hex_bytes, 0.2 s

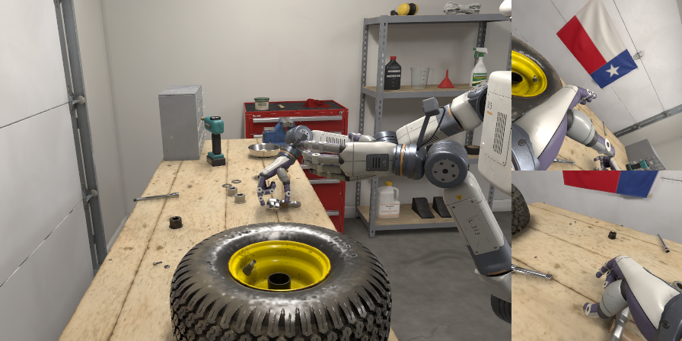R 45 458 1217, 9 87 -48, -98 0 -18, 38, tips 15 10 125, 15 83 126, 7 43 74, -10 40 66, -21 39 59. L 147 199 857, -47 -4 88, 88 -8 47, 96, tips 15 12 123, 21 -106 124, 4 -106 125, -13 -107 122, -28 -104 102. Base. Camera 511, -1 29 96, 100 2 0

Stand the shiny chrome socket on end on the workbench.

8008008008008008009A4800800800800800800800800800800800800800800800800800800800800800000800800800800800800800800800800800800800800800800800800
